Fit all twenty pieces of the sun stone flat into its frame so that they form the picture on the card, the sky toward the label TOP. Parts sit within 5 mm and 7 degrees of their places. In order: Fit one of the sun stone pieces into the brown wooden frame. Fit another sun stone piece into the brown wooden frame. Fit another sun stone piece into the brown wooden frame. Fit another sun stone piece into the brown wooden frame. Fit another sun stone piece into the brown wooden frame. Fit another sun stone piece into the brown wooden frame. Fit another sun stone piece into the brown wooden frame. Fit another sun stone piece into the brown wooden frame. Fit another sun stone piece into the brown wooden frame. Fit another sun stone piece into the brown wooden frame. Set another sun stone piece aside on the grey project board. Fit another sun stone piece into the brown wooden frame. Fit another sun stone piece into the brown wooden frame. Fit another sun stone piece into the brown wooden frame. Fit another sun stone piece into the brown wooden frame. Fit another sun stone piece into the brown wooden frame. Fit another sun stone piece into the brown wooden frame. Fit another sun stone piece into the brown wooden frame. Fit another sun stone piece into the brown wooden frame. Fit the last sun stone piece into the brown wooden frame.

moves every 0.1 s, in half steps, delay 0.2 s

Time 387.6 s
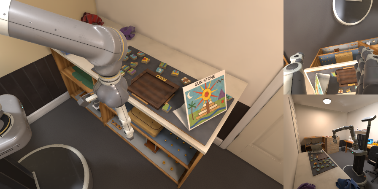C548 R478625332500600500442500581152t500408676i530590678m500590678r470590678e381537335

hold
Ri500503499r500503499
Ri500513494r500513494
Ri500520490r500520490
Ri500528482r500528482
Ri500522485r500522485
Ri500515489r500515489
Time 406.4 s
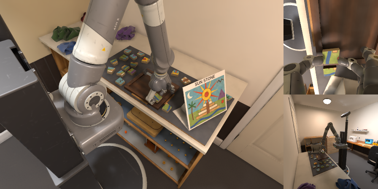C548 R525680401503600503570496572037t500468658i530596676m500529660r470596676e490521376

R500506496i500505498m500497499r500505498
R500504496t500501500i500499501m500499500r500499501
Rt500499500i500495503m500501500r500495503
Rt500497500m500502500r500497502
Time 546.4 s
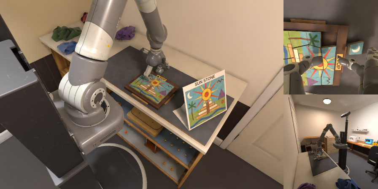C548 R523673447504600504572494570041t500466658i530613667m500531660r470611668e483527393

R519494541498580500500r500509493
R519498539498580500500i500505495r500505496
R519498539500580498500
R519502539500578498500r500501499
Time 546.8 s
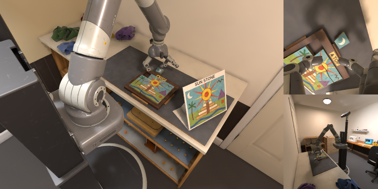C548 R527670455504600500599496516041t500467658i530622660m500531660r470624658e478532401

R517506536500572500500
R515510530502562500500
R511514520502544498500
R506518512500524498500
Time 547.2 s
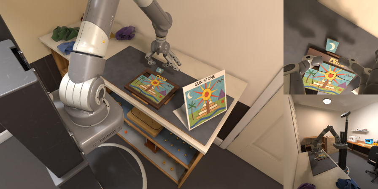C548 R531671462504600498594496466041t500467658i530624657m500531660r470624658e475537409

R502512506500510500500
Re494504506
Rr500502498
hold
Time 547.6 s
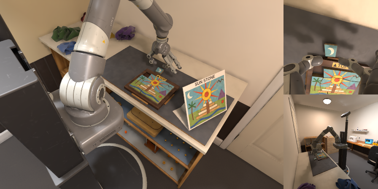C548 R532674465504600497586495450041t500467658i530624657m500531660r470623658e474542413

R502506500
R502538498
R500566498t500501500m500499500r500502498
R498554498t500503500i500498502m500496499r500501499
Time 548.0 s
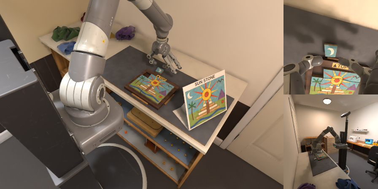C548 R532675465504600498587495450041t500467658i530624657m500531660r470623659e474542414

R498522498t500504500i500501500m500496500r500502498
R500502498t500505500m500495500
Rt500504500m500495500
Rt500504500m500499500
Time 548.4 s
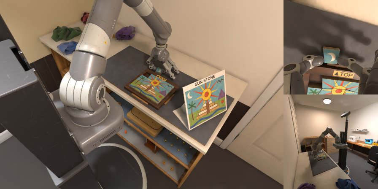C548 R532685464504600498587495451035t500469658i530624657m500528660r470622660e476548417

Rt500500499i500499501m500497498
R500502500t500501498i500495504m500494497r500499500
R500500500t500502498i500493506m500493497r500494505
R500494500i500493506m500493498r500492506
R500486500t500504499i500492506r500493505
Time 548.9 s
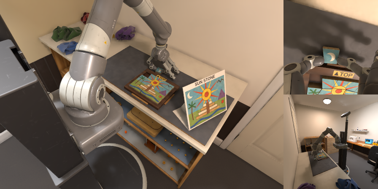C548 R532685464504600498587495451033t500470658i530624658m500527660r470621660e476548417

R500474500i500492506r500495503
R498464498500496500500i500492506r500499501
R492458496500470500500i500492505
R488462492500442500500i500492505r500503498
